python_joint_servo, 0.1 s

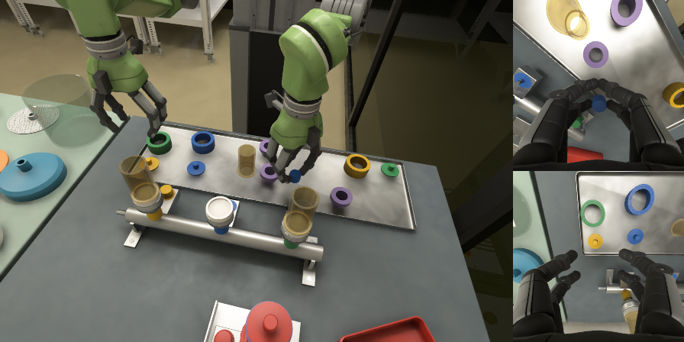R joints 0 -21 64 69 120 148 28, 459 -198 147, 0 0 -100, -2 100 0, 60, tips 19 -38 147, 18 38 147, -18 38 147, -18 -38 147. L joints -11 -12 44 76 127 138 93, 462 123 90, 1 1 -100, -69 72 0, 0, tips 19 5 147, 18 -7 147, -18 -17 147, -18 20 147. Torso joints 842. Base. Camera 846 106 518, -64 -9 -76, -18 98 4
right.servo_j([-0.001, -0.362, 1.121, 1.208, 2.086, 2.588, 0.497])
right.gripper.move(0.060)
right.move_thumb(0.019, -0.038, 0.147)
right.move_index(0.018, 0.038, 0.147)
right.move_middle(-0.018, 0.038, 0.147)
right.move_ring(-0.018, -0.038, 0.147)
left.servo_j([-0.200, -0.215, 0.772, 1.334, 2.221, 2.402, 1.618])
left.gripper.move(0.000)
left.move_thumb(0.019, 0.005, 0.147)
left.move_index(0.018, -0.007, 0.147)
left.move_middle(-0.018, -0.017, 0.147)
left.move_ring(-0.018, 0.020, 0.147)
torso.move(0.842)
base.move(0.000, 0.000, 0.000)

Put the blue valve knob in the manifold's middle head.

right.servo_j([0.000, -0.358, 1.119, 1.205, 2.087, 2.587, 0.497])
left.servo_j([-0.261, -0.123, 0.834, 1.208, 2.165, 2.481, 1.443])
left.move_thumb(0.019, 0.001, 0.146)
left.move_index(0.018, -0.002, 0.144)
left.move_middle(-0.018, -0.013, 0.146)
left.move_ring(-0.018, 0.016, 0.146)
